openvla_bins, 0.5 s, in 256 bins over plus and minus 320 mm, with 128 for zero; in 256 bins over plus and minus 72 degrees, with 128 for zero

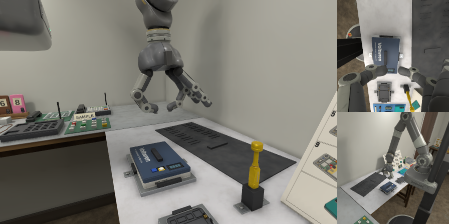R -15 -4 490, 4 97 25, 93 -13 35, 25, tips 0 -25 158, 30 125 157, 0 23 160, -30 125 157. Camera 270, -3 -97 -24

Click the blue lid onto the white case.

done
